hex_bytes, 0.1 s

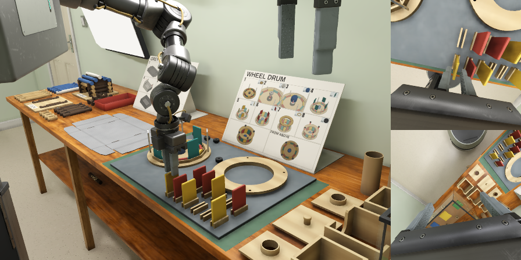R 134 81 464, 0 100 0, -10 0 99, 110. L -98 460 910, 0 100 0, 63 0 -77, 22. Base. Camera 552, -2 35 94, 100 6 0

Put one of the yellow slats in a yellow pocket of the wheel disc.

8008008008008008000007FA80983E800800800CD6800800800
